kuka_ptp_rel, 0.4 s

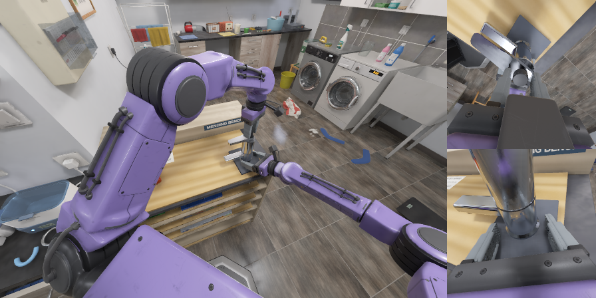R joints 77 21 76 79 -29 -9 112, 580 117 41, 33 86 -39, 93 -35 0, 78. L joints 138 -8 8 71 23 -79 108, 591 139 196, 0 0 -100, 97 -26 0, 35. Torso joints 758. Base. Head 26 48. Camera 116 33 612, 60 29 -74, 44 -90 0

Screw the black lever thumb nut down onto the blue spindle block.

R: PTP_REL {A1 0.00, A2 -0.04, A3 -0.01, A4 -0.05, A5 0.01, A6 -0.01, A7 0.01}
L: PTP_REL {A1 0.04, A2 -3.15, A3 -4.13, A4 -0.25, A5 5.67, A6 -0.56, A7 20.38}
